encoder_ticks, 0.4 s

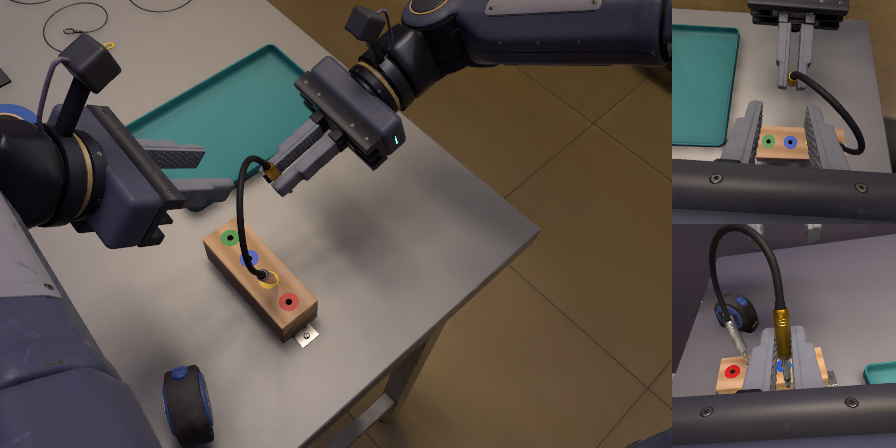R joints -8 56 4 69 55 66 67, 565 97 995, -11 94 -32, 99 11 -2, 11. L joints 4 33 -7 71 34 78 77, 565 171 1055, 10 -75 -65, -99 -12 -1, 34. Torso joints 477. Camera 251 262 1499, 41 -31 -86, -55 -83 4
1955,2689,2093,2834,2673,2795,2811,11,2088,2421,1964,2856,2437,2933,2929,34,477

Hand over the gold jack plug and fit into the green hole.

2018,2769,2162,2785,2766,2873,2721,0,2084,2417,1963,2871,2446,2914,2941,34,476
